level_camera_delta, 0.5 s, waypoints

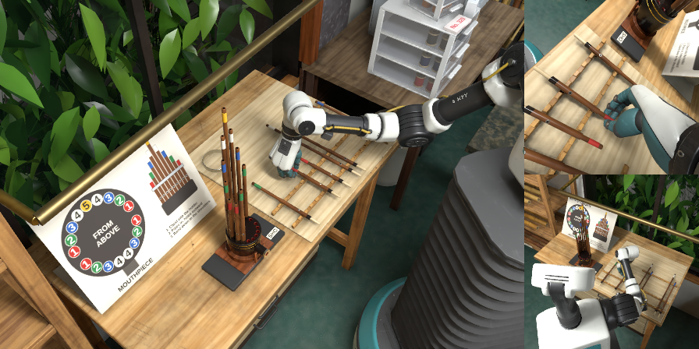R 94 1099 956, 24 92 31, -56 40 -72, 4, tips 15 37 125, 24 56 125, 6 56 126, -10 41 58, -21 40 53. Base. Camera 1136, 0 76 65, 100 0 0

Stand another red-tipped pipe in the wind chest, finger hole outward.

R481436480495485518496t501515495i498494498m500493497r499502498l500501499 B500500500
